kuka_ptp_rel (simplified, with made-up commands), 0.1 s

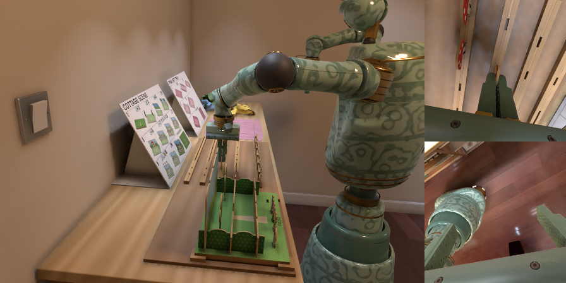R joints 31 121 -19 138 -92 89 -173, 284 -384 231, -1 0 -100, 0 -100 0, 110. L joints 109 49 -121 102 115 -79 -1, 483 276 64, 0 0 -100, 96 29 0, 2. Torso joints 317. Base. Camera 143 1210 461, 35 -88 -32, -92 -39 3

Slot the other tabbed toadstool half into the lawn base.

L: PTP_REL {A1 1.73, A2 0.52, A3 0.29, A4 0.70, A5 1.78, A6 -1.80, A7 0.43}
L: GRIP(0.0)
